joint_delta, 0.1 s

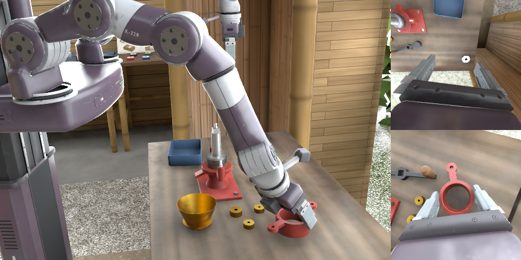R joints 9 69 25 61 89 27 46, 597 -168 50, 42 39 -82, 67 -74 -1, 80. L joints 18 16 32 83 0 49 -18, 455 319 318, 0 1 -100, 0 100 1, 94. Torso joints 837. Base. Camera 453 -956 552, -9 93 -35, 100 8 -5

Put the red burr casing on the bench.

R497523500479513491497489 B500500500
